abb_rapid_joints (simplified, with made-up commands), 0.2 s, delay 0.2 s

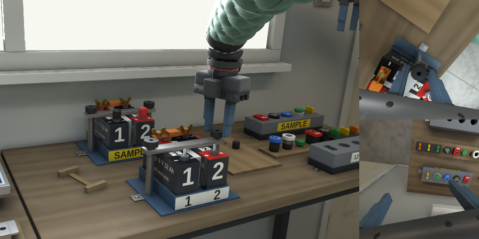R joints 119 59 -99 114 -70 99 -124, 661 -301 343, 0 0 -100, 0 100 0, 110. L joints 121 56 -126 114 101 -74 140, 706 320 130, 0 0 -100, -100 1 0, 37. Torso joints 571. Base. Camera 250 1044 400, 59 -76 -29, -78 -63 6
T_ROB_R: MoveAbsJ [119.4,58.9,-98.9,114.1,-69.8,98.6,-124.4], v10, fine, tool0;
T_ROB_R: g_MoveTo 110.0;
T_ROB_L: MoveAbsJ [120.7,55.7,-126.1,113.8,101.3,-74.2,140.4], v10, fine, tool0;
T_ROB_L: g_MoveTo 36.9;
Set_torso [571.2];
Set_base [0.0,0.0,0.0];

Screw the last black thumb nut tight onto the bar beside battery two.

T_ROB_L: MoveAbsJ [119.1,56.3,-124.0,113.7,100.6,-75.3,140.4], v50, fine, tool0;
T_ROB_L: g_MoveTo 0.0;
